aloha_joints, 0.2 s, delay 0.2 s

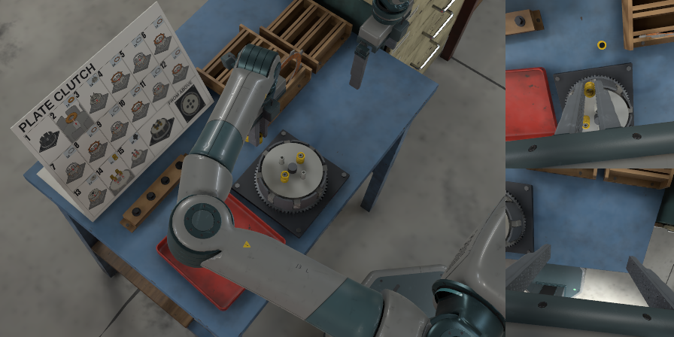R joints 116 49 -102 118 -72 89 -113, 511 -245 979, 0 0 -100, 0 -100 0, 128. L joints 100 19 -95 92 -80 88 73, 614 33 913, -1 0 -100, 1 -100 0, 18. Torso joints 593. Camera 191 574 2140, 28 -34 -90, -77 -63 0
[1.748, 0.327, -1.653, 1.599, -1.395, 1.541, 1.277, 0.14, 2.026, 0.855, -1.786, 2.062, -1.251, 1.551, -1.970, 1.00, 0.593]

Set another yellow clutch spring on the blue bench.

[1.622, 0.286, -1.707, 1.407, -1.503, 1.456, 1.128, 0.09, 2.027, 0.856, -1.785, 2.064, -1.250, 1.551, -1.969, 1.00, 0.593]
